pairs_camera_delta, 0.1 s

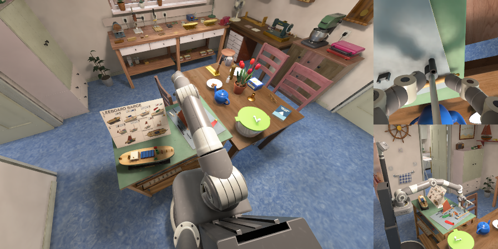R 20 -235 1154, 30 37 88, -24 -87 44, 25, tips 0 -26 176, 30 125 157, 0 23 178, -30 124 157. Camera 870, 0 -58 -82

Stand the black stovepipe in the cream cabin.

position x=-1 y=+10 z=+14 rotation rx=+0.1 ry=-0.1 rz=+0.0 thumb thumb_x=+0 thumb_y=+0 thumb_z=+0 index index_x=+0 index_y=+0 index_z=+0 middle middle_x=+0 middle_y=+0 middle_z=+0 ring ring_x=+0 ring_y=+0 ring_z=+0
